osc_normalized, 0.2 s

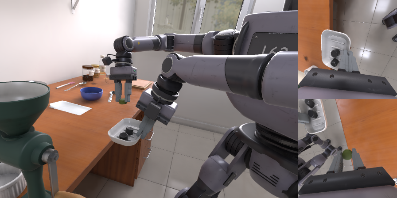R 389 -394 102, 8 33 -94, 64 -74 -21, 29. L 404 -188 77, 21 -24 -95, -62 72 -32, 3. Camera 616 165 332, -49 -80 -34, -87 49 12

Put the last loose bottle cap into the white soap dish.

[0.055, 0.286, 0.082, 0.045, 0.054, 0.000, 1.00, 0.000, 0.000, 0.000, 0.000, 0.000, 0.000, 0.99]
